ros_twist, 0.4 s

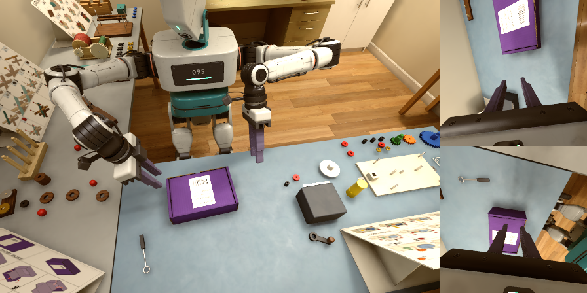R 539 -174 165, -2 31 -95, -100 -8 0, 35. L 509 156 180, 50 3 -86, -86 -6 -50, 40. Base. Camera 880 -28 771, -58 9 -81, 15 99 1

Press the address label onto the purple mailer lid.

right_twist: {linear: {x: 0.004, y: -0.093, z: 0.035}, angular: {x: 0.00, y: 0.00, z: 0.00}}
right_gripper: {position: 0.035}
left_twist: {linear: {x: 0.000, y: 0.000, z: 0.000}, angular: {x: 0.00, y: 0.00, z: 0.00}}
left_gripper: {position: 0.040}
cmd_vel: {linear: {x: 0.000, y: 0.000}, angular: {z: 0.000}}
